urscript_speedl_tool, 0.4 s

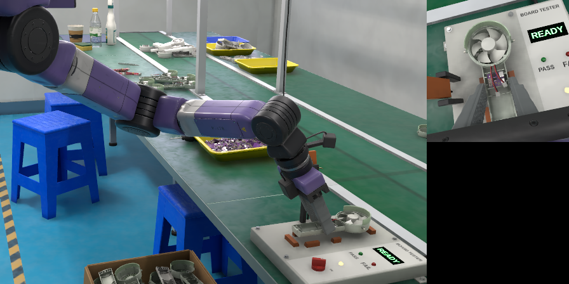R 246 557 1178, 44 88 17, 36 0 -93, 37. Camera 623, 1 31 95, 100 -4 0

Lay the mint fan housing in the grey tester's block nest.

speedl(in_tool([-0.017, 0.000, 0.032, 0.00, 0.00, 0.00]), a=5)
rq_move(178)
